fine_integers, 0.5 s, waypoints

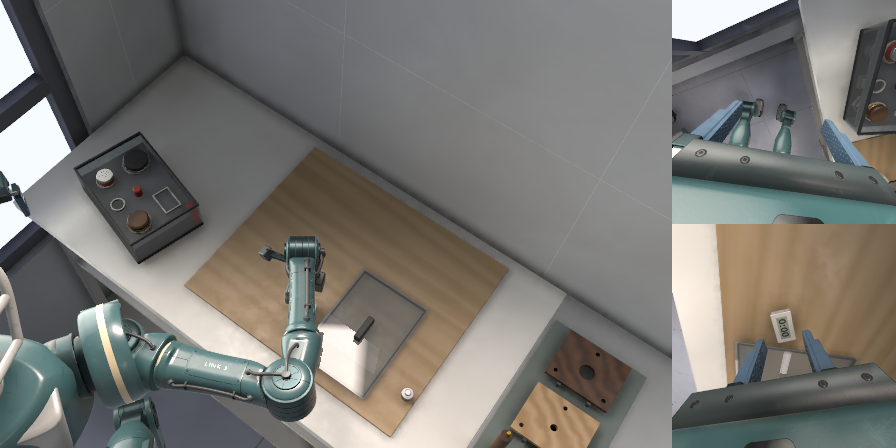R 134 -596 885, 0 0 -100, 82 -57 0, 50. L 463 -42 1028, 0 0 -100, 0 -100 0, 110. Base. Camera -525 -370 2386, 46 -21 -86, -36 -93 3
13438,-59595,88529,-27851,-14521,-13,5023,46289,-4166,102793,31412,5,4,11000,0,0,0

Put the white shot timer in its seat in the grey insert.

13506,-59619,82969,-27877,-14522,30,5023,46289,-4153,102788,31414,4,6,11000,-3,-15,-2
